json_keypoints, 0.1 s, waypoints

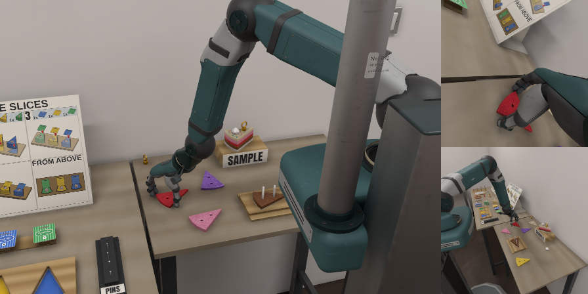R 458 406 14, 1 0 -100, 72 70 1, 70, tips 15 4 124, 21 89 125, 4 89 125. Base. Camera -562 445 785, 84 -16 -51, -17 -98 2
{"arm": {"points": [457.6, 405.7, 134.1, 426.3, 374.9, 13.7, 490.6, 437.4, 14.4], "thumb": [15.2, 4.5, 124.1], "index": [20.9, 88.8, 125.2], "middle": [4.5, 89.4, 125.1]}, "base": [0.0, 0.0, 0.000]}

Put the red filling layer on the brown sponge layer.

{"arm": {"points": [457.8, 405.2, 133.4, 430.8, 378.5, 13.0, 487.2, 433.0, 13.8], "thumb": [15.3, 10.4, 124.2], "index": [20.9, 82.8, 125.2], "middle": [4.5, 84.4, 125.1]}}
